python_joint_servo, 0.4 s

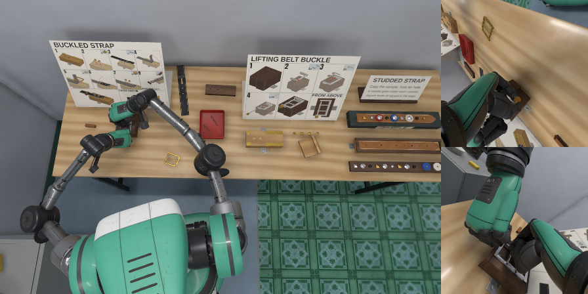R joints 90 0 -62 47 102 -69 -55, 600 149 61, -2 25 -97, -3 97 25, 0, tips 21 44 81, 18 41 122, 6 43 74, -10 40 66, -22 38 60. L joints 71 50 -50 114 66 -79 -67, 560 158 50, 67 26 -70, 16 87 47, 4, tips 16 -32 124, 16 -59 125, 7 -44 65, -10 -41 58, -21 -40 52. Torso joints 168. Base. Camera 121 -187 1149, 28 -5 -96, -17 -99 1
right.servo_j([1.571, -0.001, -1.079, 0.819, 1.786, -1.198, -0.962])
right.gripper.move(0.000)
right.move_thumb(0.021, 0.044, 0.081)
right.move_index(0.018, 0.041, 0.122)
right.move_middle(0.006, 0.043, 0.074)
right.move_ring(-0.010, 0.040, 0.066)
right.move_little(-0.022, 0.038, 0.060)
left.servo_j([1.235, 0.869, -0.877, 1.997, 1.155, -1.387, -1.172])
left.gripper.move(0.004)
left.move_thumb(0.016, -0.032, 0.124)
left.move_index(0.016, -0.059, 0.125)
left.move_middle(0.007, -0.044, 0.065)
left.move_ring(-0.010, -0.041, 0.058)
left.move_little(-0.021, -0.040, 0.052)
torso.move(0.168)
base.move(0.000, 0.000, 0.000)

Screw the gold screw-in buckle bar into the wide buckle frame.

right.servo_j([1.577, -0.012, -1.076, 0.787, 1.786, -1.198, -0.981])
right.move_index(0.017, 0.043, 0.122)
left.servo_j([1.363, 0.734, -1.071, 1.996, 0.886, -1.630, -1.150])
left.gripper.move(0.000)
left.move_thumb(0.016, -0.040, 0.122)
left.move_index(0.017, -0.052, 0.123)
left.move_middle(0.007, -0.045, 0.065)
left.move_ring(-0.010, -0.043, 0.058)
left.move_little(-0.021, -0.041, 0.052)
